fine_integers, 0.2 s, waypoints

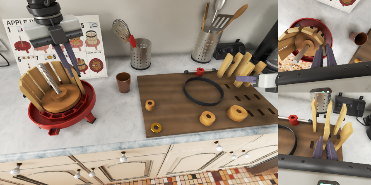R 621 -475 62, 78 10 -62, 12 -99 -1, 11. L 514 234 177, 1 0 -100, 59 -81 1, 11. Base. Head 1 46. Camera 150 1 456, 69 1 -72, 1 -100 0
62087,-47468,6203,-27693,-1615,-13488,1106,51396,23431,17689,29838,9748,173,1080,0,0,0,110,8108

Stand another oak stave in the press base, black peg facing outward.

62139,-47472,6601,-27692,-1616,-13489,0,51390,23420,17691,29839,9745,168,0,-1,1,-1,96,8086
